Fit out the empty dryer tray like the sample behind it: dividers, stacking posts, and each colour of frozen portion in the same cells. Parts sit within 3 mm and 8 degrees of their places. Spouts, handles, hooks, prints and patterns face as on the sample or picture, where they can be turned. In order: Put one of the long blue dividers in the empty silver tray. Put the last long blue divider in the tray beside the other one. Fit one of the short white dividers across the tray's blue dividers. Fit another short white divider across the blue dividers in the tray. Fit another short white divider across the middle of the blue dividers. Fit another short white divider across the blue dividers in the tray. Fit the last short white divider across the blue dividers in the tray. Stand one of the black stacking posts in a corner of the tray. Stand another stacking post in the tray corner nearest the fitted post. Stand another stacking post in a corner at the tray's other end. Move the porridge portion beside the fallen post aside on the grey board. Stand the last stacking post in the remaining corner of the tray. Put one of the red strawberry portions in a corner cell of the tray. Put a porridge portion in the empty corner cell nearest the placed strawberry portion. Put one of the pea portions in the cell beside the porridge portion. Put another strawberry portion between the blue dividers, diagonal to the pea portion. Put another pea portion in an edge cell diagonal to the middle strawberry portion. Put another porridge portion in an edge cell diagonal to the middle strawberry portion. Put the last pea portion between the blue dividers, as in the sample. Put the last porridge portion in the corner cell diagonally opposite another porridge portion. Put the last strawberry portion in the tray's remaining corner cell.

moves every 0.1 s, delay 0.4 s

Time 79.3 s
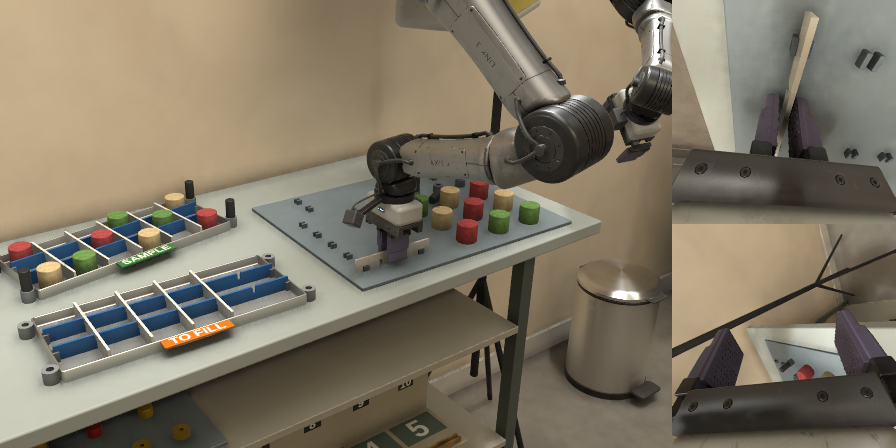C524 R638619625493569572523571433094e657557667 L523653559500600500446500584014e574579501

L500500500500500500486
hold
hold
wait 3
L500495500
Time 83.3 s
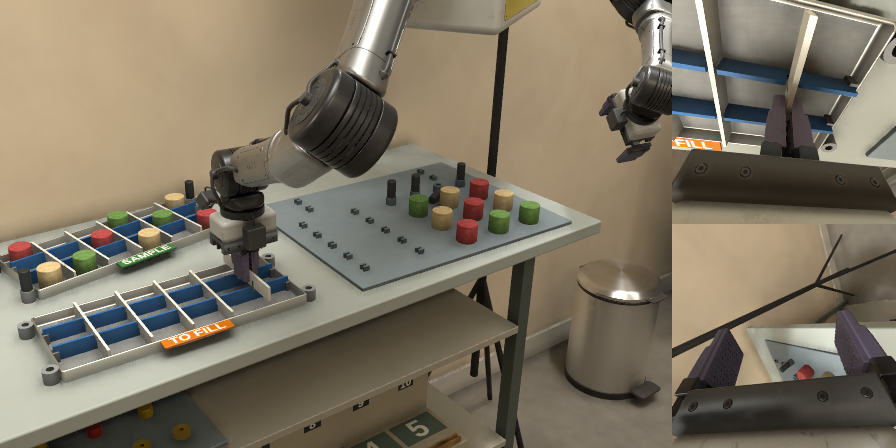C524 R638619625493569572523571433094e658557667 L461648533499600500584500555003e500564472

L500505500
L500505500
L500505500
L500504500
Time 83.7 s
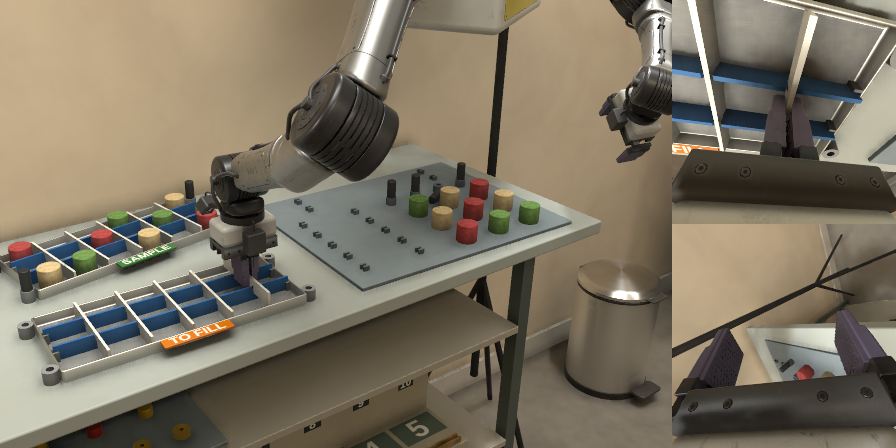C524 R638619625493569572523571433094e658557667 L461651533499600500584500555003e501566473

L500502500
hold
hold
L500500500500500500527
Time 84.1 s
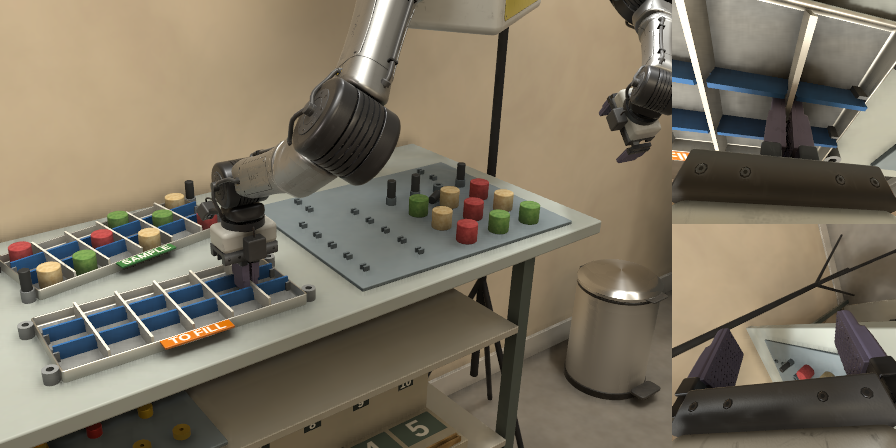C524 R638619625493569572523571433094e658557667 L461653533500600500584500555003e501568474

hold
hold
hold
hold
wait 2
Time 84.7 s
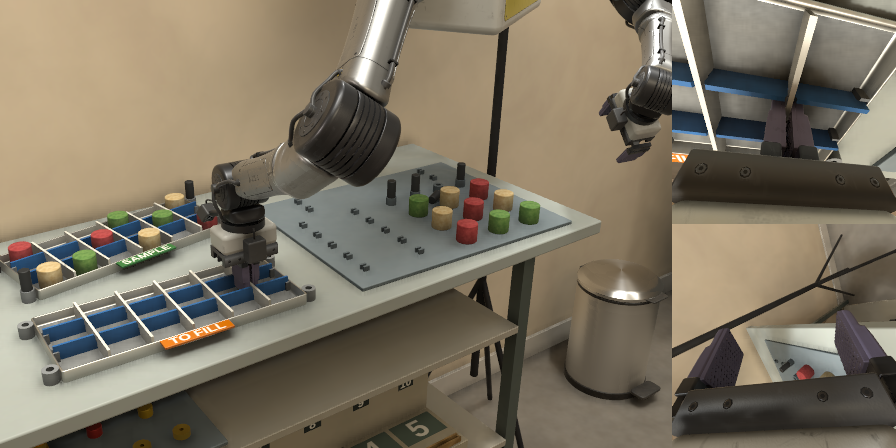C524 R638619625493569572523571433094e657557667 L461654533500600500584501555006e501568474

hold
L500496500
L500488500
L503478504
L508468512500499500500
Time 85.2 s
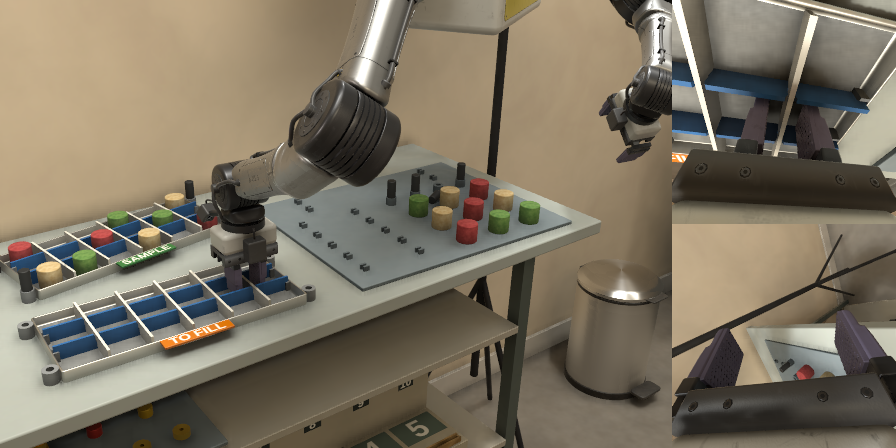C524 R638619625493569572523571433094e657557667 L461654533499600500584501555030e501568474

L517469524500497500500
L526477537500495500500
L533487546500493499500
L535494550500492499500
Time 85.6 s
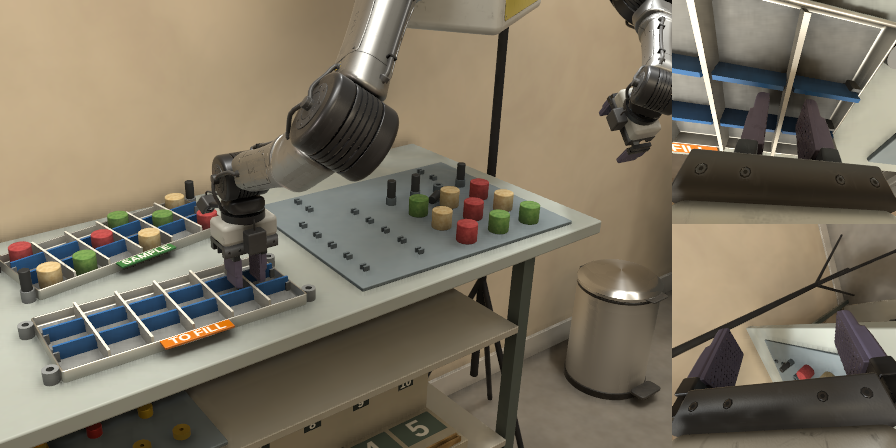C524 R638619625493569572523571433094e657557667 L462648534499600500584501555030e500565472

L535498550500492500500e524547535
L534499549501491500500
L535500549501490500500
L534500548500490500500
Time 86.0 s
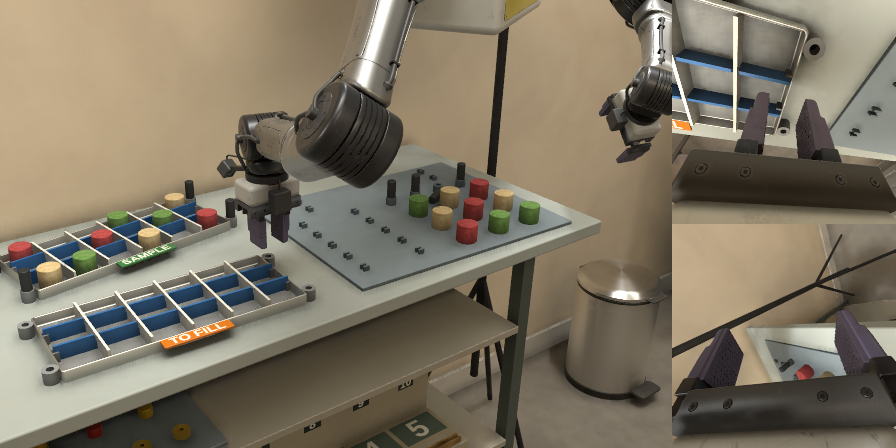C524 R638619625493569572523571434094e658557667 L474638551500600500578500562030e505576479

L534500549500490500500
L535500549500491500500
L535501548500491500500
L534501548500491499500
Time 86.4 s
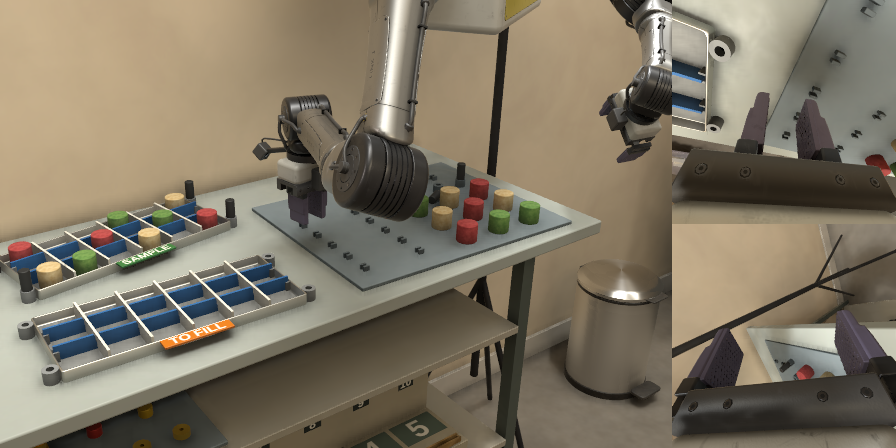C524 R638619625493569572523571433094e657557667 L490637572499600500569500572030e517594497

L534500548500491499500
L534499549500492500500
L533500547500493500500
L531500543500494500500
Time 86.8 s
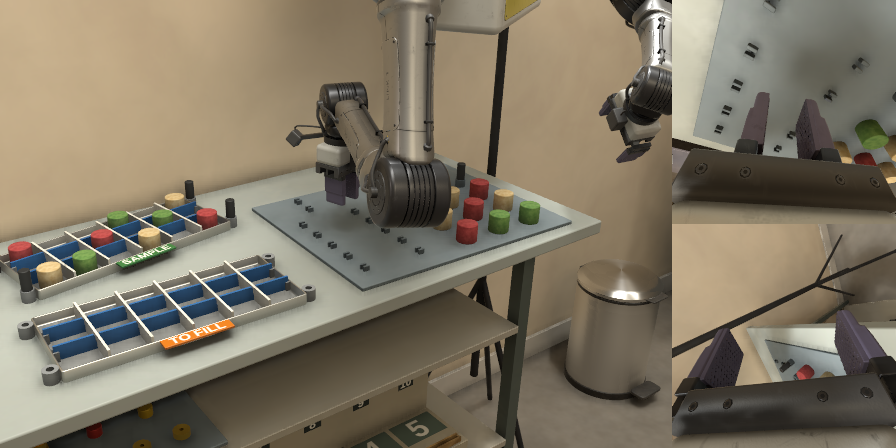C524 R638619625493569572523571434094e657557667 L505638593499600500558500582030e528605518

L525500535501496500500e514502532
L518500524501498500500e507501521
L509500513
L504500505
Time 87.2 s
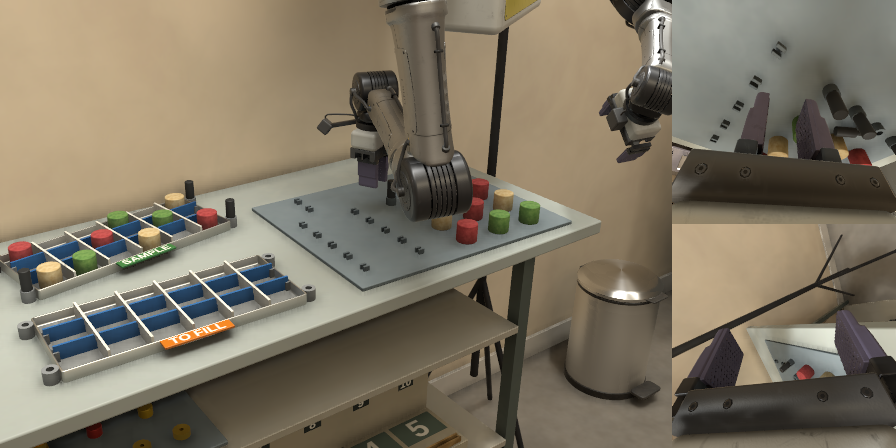C524 R638619625493569572523571434094e657557667 L518637612500600500549500587030e537608534

hold
hold
hold
L499505499500500500496
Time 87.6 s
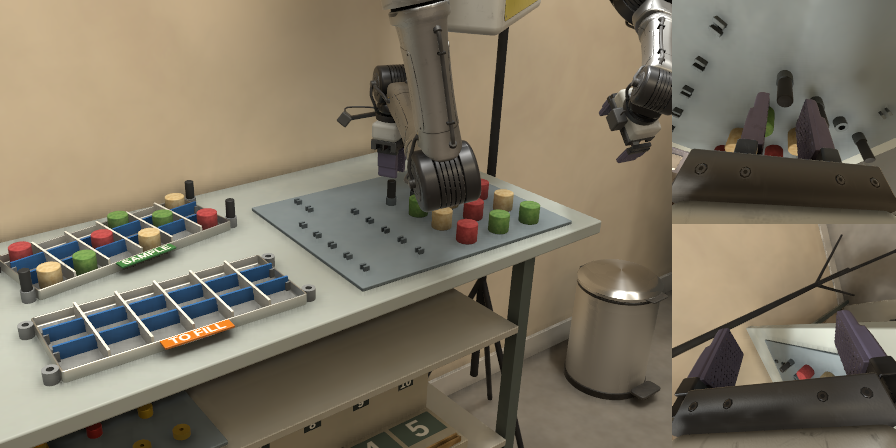C524 R638619625493569572523571434094e658557667 L526637623500600500545500589030e542609545

L498510498
L499517498
L500521499
L500519500
L500513500
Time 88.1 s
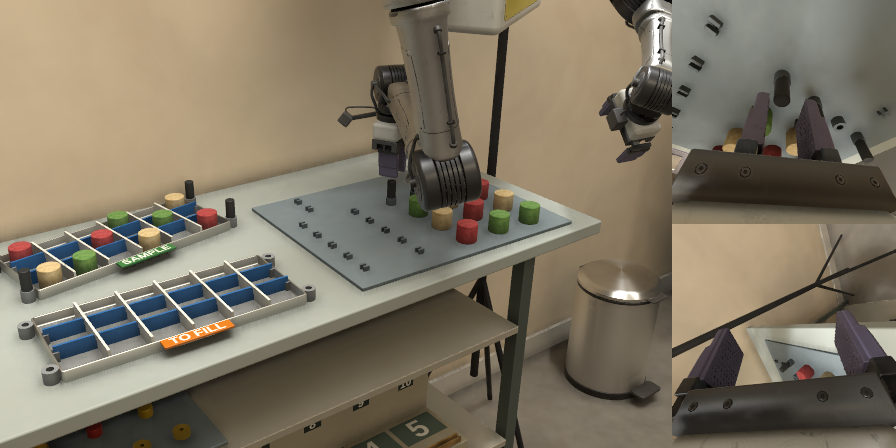C524 R638619625493569572523571433094e657557667 L526639623500600500545500589030e542609544

L500506500
L500502500
hold
hold
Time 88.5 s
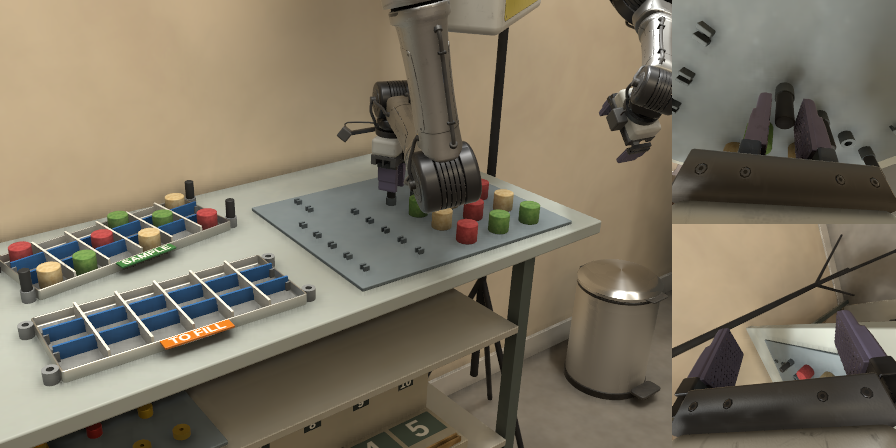C524 R638619625493569572523571433094e657557667 L526646623500600500545500589026e541609543

L500500500500500500474
hold
hold
hold
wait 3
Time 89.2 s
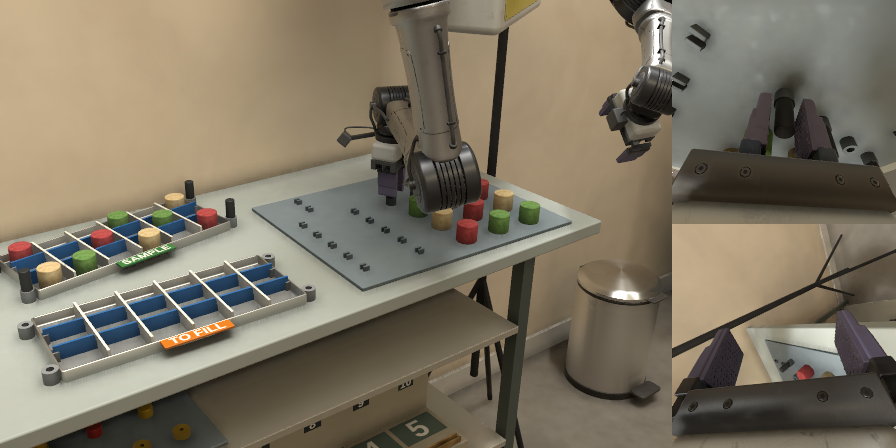C524 R638619625493569572523571433094e657557667 L526648623500600500545500589026e541609543

hold
L500498500
L500491500
L499482500
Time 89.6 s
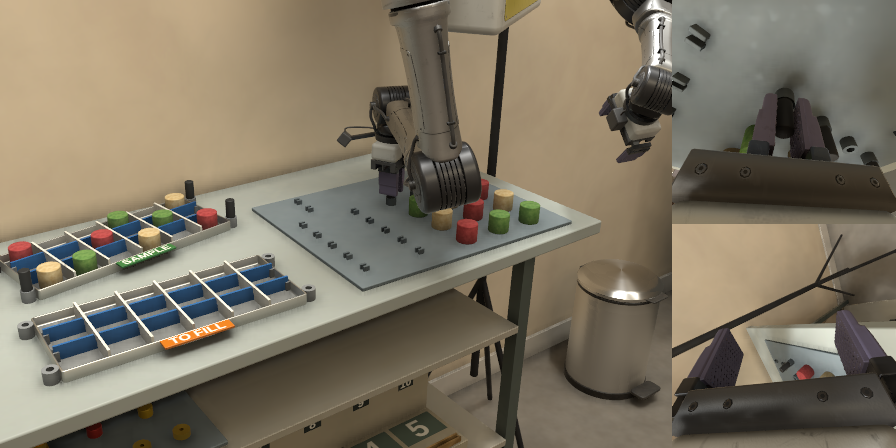C524 R638619625493569572523571433094e657557667 L526648623500600500545500589017e541609543

L496471497
L490464492
L475473479
L461488466e478501475
L453496459e473499467
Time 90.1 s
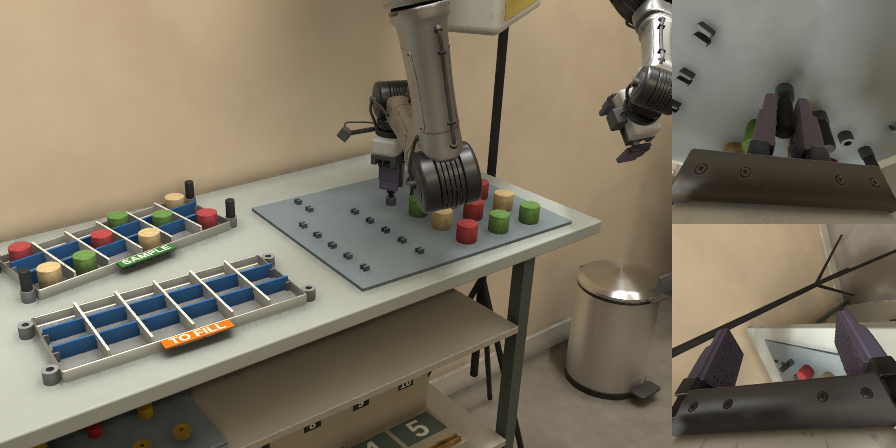C524 R638619625493569572523571433094e657557667 L526644623500600500545500589017e542609543

L452499459e474497467
L453500461e475495468
L454500461e476494468
L453500460e476491468
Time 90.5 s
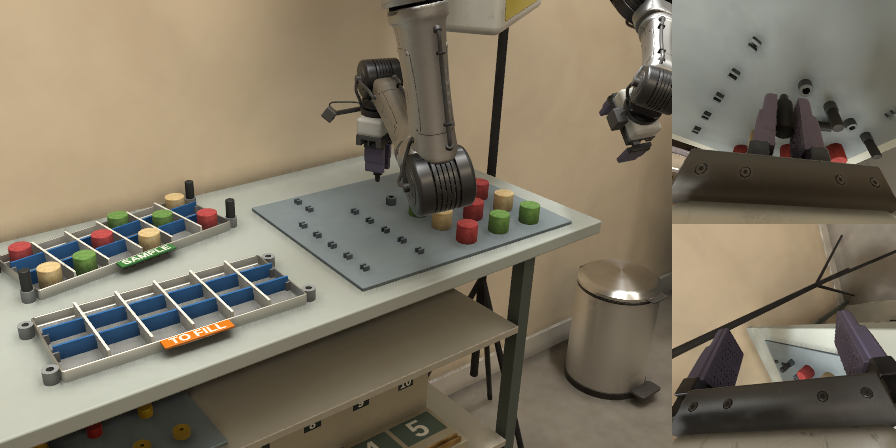C524 R638619626493569572523571434094e658557667 L516633614500600501545500589017e537609538

L454500460
L454500460
L454501460
L453500460
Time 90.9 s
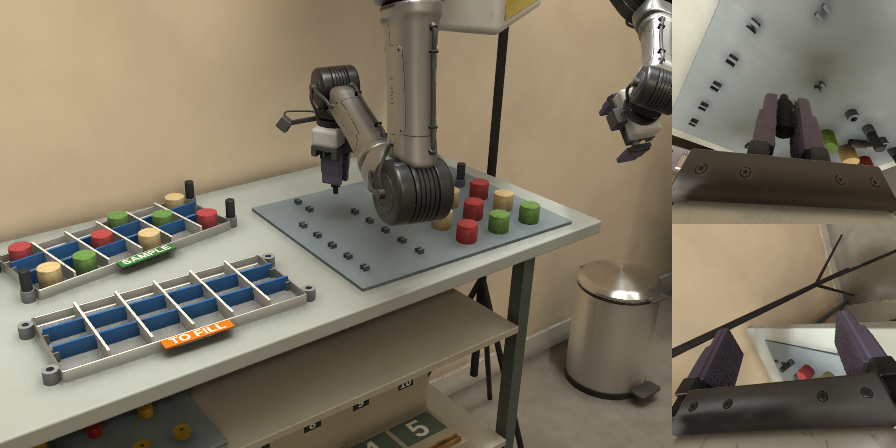C524 R638619625493569572523571433094e657557667 L493633595500600500545500589017e523606520

L453500460
L454500460
L454500460
L453500460
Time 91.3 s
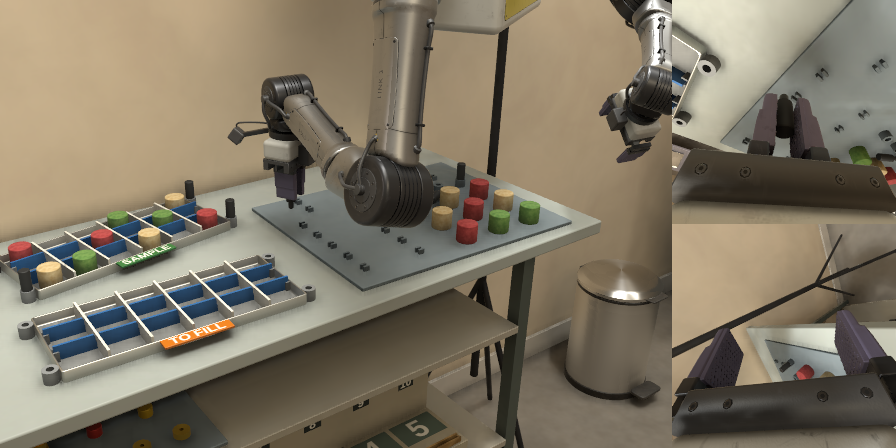C524 R638619625493569572523571433094e657557667 L475633580500600500545500589017e516602510

L453500460
L454500460
L454500461
L454500460
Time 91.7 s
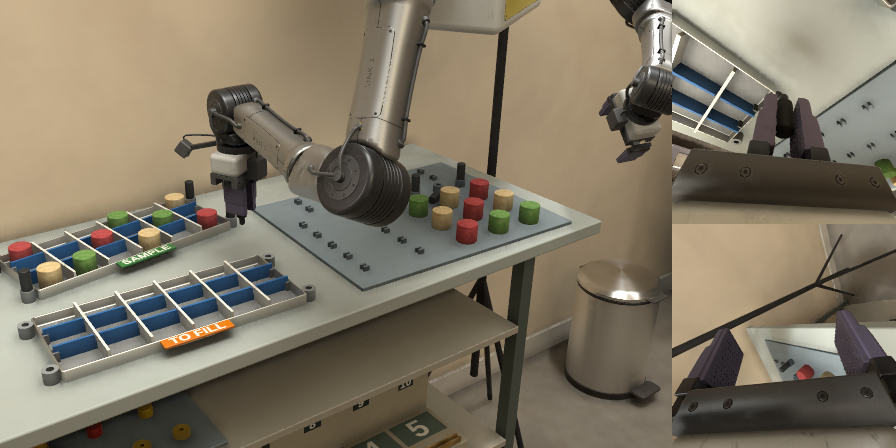C524 R638619625493569572523571433094e657557667 L454633562500600500545500589017e507595500

L453500460
L454500460
L454500461
L454499461
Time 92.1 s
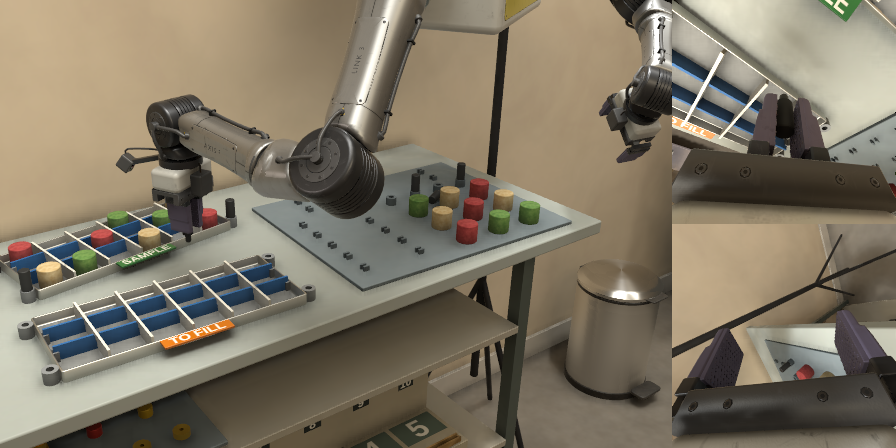C524 R638619625493569572523571433094e657557667 L434633545500600500545500589017e497588494

L453500460
L454503460
L455506462
L460512466
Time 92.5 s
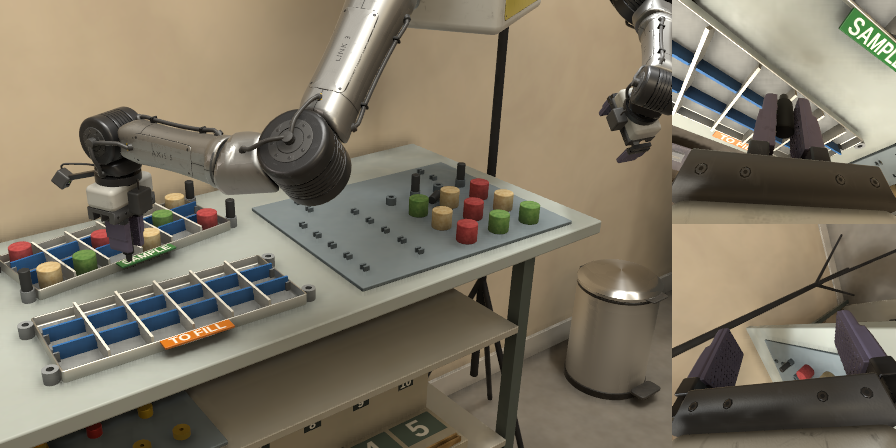C524 R638619625493569572523571433094e657557667 L413633528500600501545499589017e487582492

L465518471
L478521482
L490519493
L498513498
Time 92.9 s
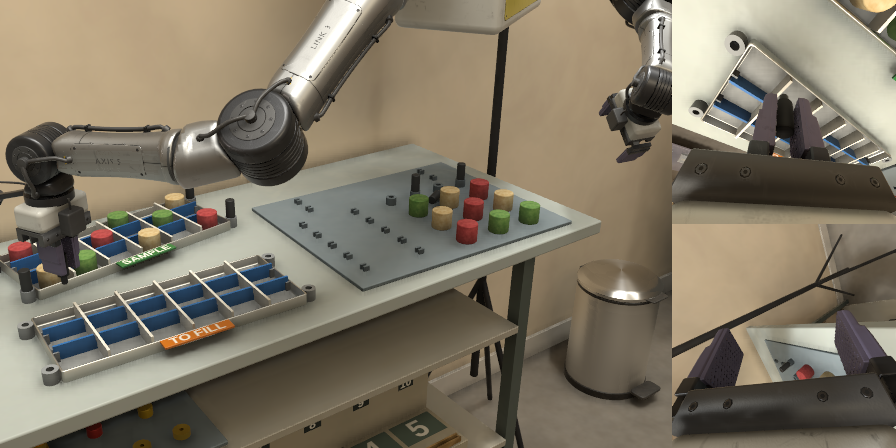C524 R638619625493569572523571433094e657557667 L390634508500600501545499589017e469575500

hold
L500501500
hold
hold
